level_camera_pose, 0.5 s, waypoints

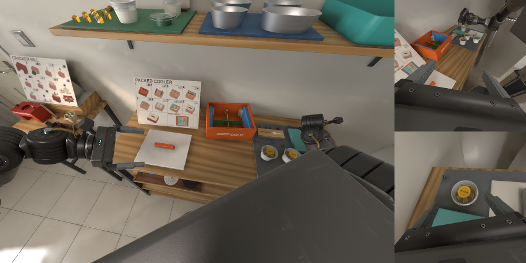R 672 588 432, 72 68 17, 21 2 -98, 108. L -188 375 225, 87 43 24, 20 13 -97, 110. Base. Camera 700, 0 79 61, 100 0 0
R668647358572568517521502402108 L453594306587543524520513403110 B500500500

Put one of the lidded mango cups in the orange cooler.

R672648356571569510513500401108
